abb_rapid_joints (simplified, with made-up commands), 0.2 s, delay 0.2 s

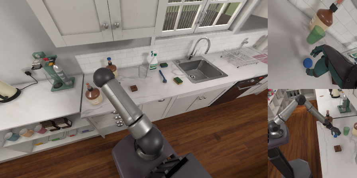R joints -11 65 -22 83 46 2 -14, 681 -62 37, 0 0 -100, 91 -41 0, 53, tips 15 12 124, 24 80 125, 6 80 125, -10 41 66, -21 39 59. Torso joints 862. Base. Camera 10 114 833, 56 -33 -76, -51 -86 0
MoveAbsJ [-11.4,64.5,-21.9,83.0,45.8,1.8,-13.7], v10, fine, tool0;
g_MoveTo 52.9;
Set_thumb [14.9,12.5,124.3];
Set_index [23.9,80.4,125.3];
Set_middle [6.1,80.3,125.3];
Set_ring [-10.0,40.7,66.4];
Set_little [-21.3,39.4,59.3];
Set_torso [861.7];
Set_base [0.0,0.0,0.0];

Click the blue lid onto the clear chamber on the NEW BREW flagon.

MoveAbsJ [-9.8,66.8,-19.6,81.9,45.3,-0.5,-14.0], v50, fine, tool0;
g_MoveTo 45.3;
Set_thumb [15.4,17.5,124.2];
Set_index [24.0,75.7,125.2];
Set_middle [6.3,75.9,124.9];
Set_ring [-10.0,40.7,65.5];
Set_little [-21.3,38.4,59.3];
Set_base [0.0,-0.1,0.0];
